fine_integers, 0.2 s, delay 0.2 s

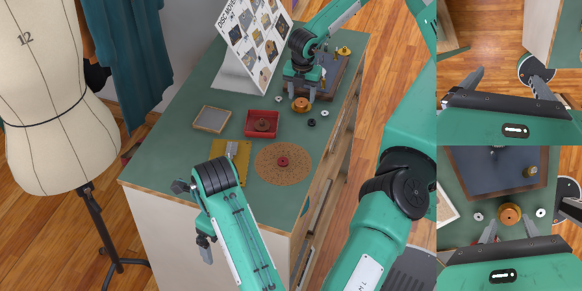R 510 -159 52, 0 0 -100, -98 -20 0, 57. L 348 488 224, 0 0 -100, 0 -100 0, 110. Base. Camera -75 965 1209, 44 -52 -73, -82 -57 -9
50989,-15943,5163,24276,-19883,-51,5749,34775,48835,22397,31393,-5,-31,11000,0,0,0

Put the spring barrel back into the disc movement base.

51052,-15934,2761,24280,-19886,-50,5749,34812,48831,22390,31404,-8,-17,11000,6,7,-1
